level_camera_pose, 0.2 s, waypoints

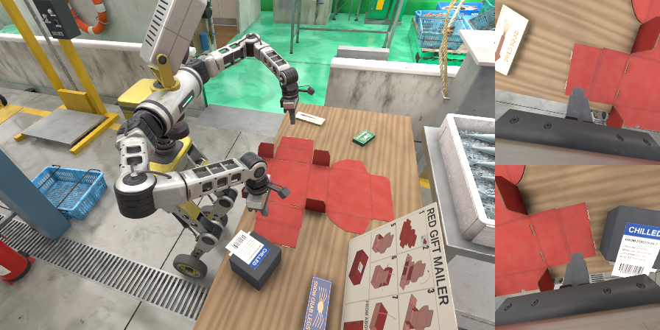R 12 698 502, 14 99 0, -29 4 -96, 0. L 162 698 991, 13 99 -8, -29 -4 -96, 0. Base. Camera 811, -4 70 72, 100 6 0
R503675376514599500471504404000 L540674498513599492471496404000 B500500500

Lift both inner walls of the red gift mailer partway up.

R507681368508600500477502403000 L549685502504600498463500407000
